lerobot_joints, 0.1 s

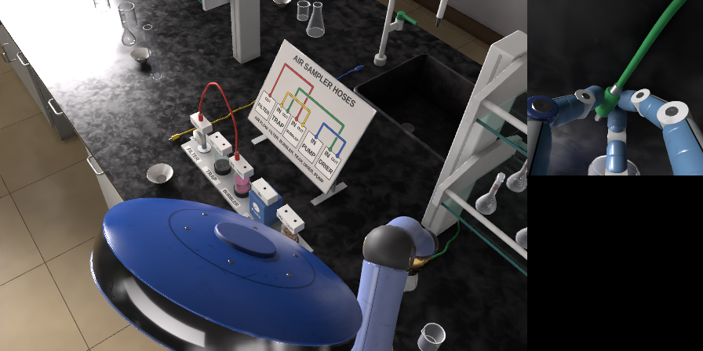R joints -31 43 -21 103 30 47 86, 474 144 845, -15 9 -98, -7 -99 -8, 10, tips 0 -19 147, 9 6 147, -7 6 147. Torso joints 541. Base. Camera -266 -64 2152, 48 44 -76, 67 -74 0
{"j1.pos": -30.7, "j2.pos": 42.7, "j3.pos": -20.7, "j4.pos": 103.3, "j5.pos": 29.5, "j6.pos": 47.3, "j7.pos": 85.8, "grip.pos": 7, "thumb_x.pos": 0.0, "thumb_y.pos": -19.2, "thumb_z.pos": 147.2, "index_x.pos": 8.7, "index_y.pos": 6.0, "index_z.pos": 147.3, "middle_x.pos": -6.7, "middle_y.pos": 6.3, "middle_z.pos": 146.7, "t1.pos": 540.9, "forward.pos": 0.0, "left.pos": 0.0, "turn_left.pos": 0.0}

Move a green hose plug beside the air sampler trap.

{"j1.pos": -31.2, "j2.pos": 37.7, "j3.pos": -21.3, "j4.pos": 106.0, "j5.pos": 29.3, "j6.pos": 47.0, "j7.pos": 85.8, "grip.pos": 0, "thumb_x.pos": 0.0, "thumb_y.pos": 8.6, "thumb_z.pos": 132.0, "index_x.pos": 7.7, "index_y.pos": -9.1, "index_z.pos": 142.1, "middle_x.pos": -1.9, "middle_y.pos": -10.4, "middle_z.pos": 139.8, "t1.pos": 541.0, "forward.pos": 0.1, "left.pos": -0.1, "turn_left.pos": 0.0}
